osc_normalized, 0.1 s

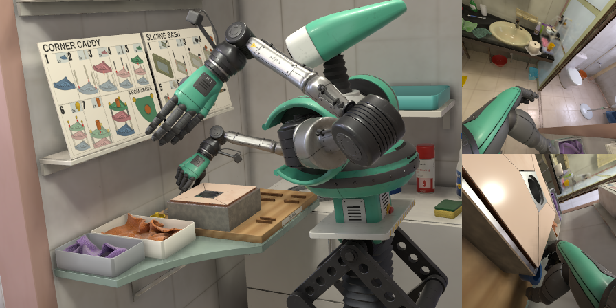R 644 -214 911, 47 -1 -88, 0 100 -1, 41, tips 15 8 124, 15 85 125, 6 44 74, -10 41 66, -21 39 59. L 262 405 1287, 81 -13 -57, 12 -92 38, 96, tips 15 12 123, 21 -106 124, 4 -106 125, -13 -107 122, -28 -104 102. Base. Camera -465 1421 1472, 48 -85 -22, -87 -48 -7

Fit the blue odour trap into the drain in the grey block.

[0.000, 0.000, 0.000, 0.000, 0.000, 0.000, 0.26, -0.001, 0.046, 0.000, 0.000, -0.033, 0.000, 0.000, 0.000, 0.000, 0.000, 0.000, 0.000, 0.000, 0.000, 0.000, 0.000, 0.000, 0.000, 0.000, 0.000, 0.000, -1.00, 0.000, 0.000, 0.000, 0.000, 0.000, 0.000, 0.000, 0.000, 0.000, 0.000, 0.000, 0.000, 0.000, 0.000, 0.000, 0.000, 0.000, 0.000]
